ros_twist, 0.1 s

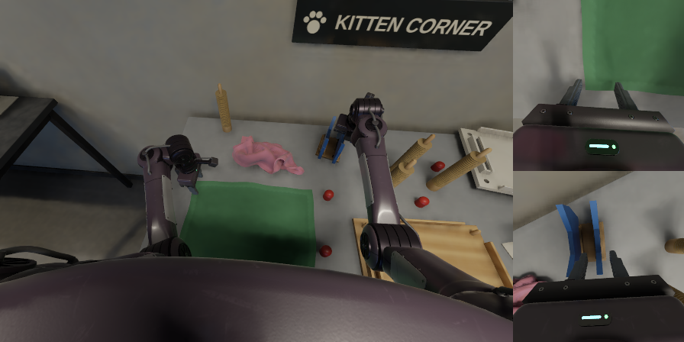R 670 -277 126, 35 -12 -93, -32 -95 0, 41. L 468 262 41, 0 0 -100, -100 0 0, 61. Base. Camera 125 6 728, 52 5 -85, 10 -100 0

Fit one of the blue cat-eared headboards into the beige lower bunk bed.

right_twist: {linear: {x: 0.047, y: -0.020, z: -0.035}, angular: {x: 0.00, y: 0.00, z: 0.00}}
right_gripper: {position: 0.041}
left_twist: {linear: {x: 0.000, y: 0.000, z: 0.000}, angular: {x: 0.00, y: 0.00, z: 0.00}}
left_gripper: {position: 0.061}
cmd_vel: {linear: {x: 0.000, y: 0.000}, angular: {z: 0.00}}
